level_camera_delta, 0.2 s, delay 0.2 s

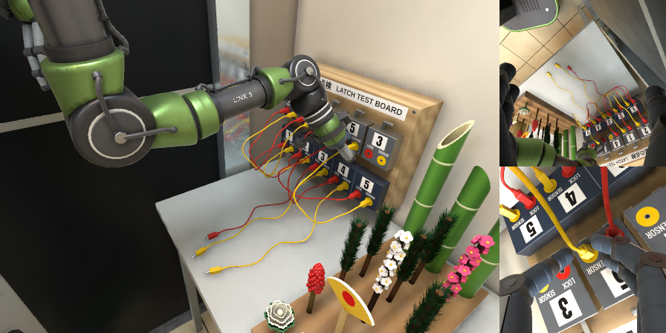R 237 346 595, 59 66 46, -23 -41 88, 24, tips 0 -18 145, 12 17 146, -12 28 149. L -344 146 573, 21 97 9, 21 -14 97, 126, tips 0 75 145, 12 -74 147, -12 -74 147. Base. Camera 1370, 0 56 83, 100 0 0

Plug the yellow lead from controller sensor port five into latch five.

R500502498499501501489t500505500i500496500m500487498 L501500501500500500500 B500500500
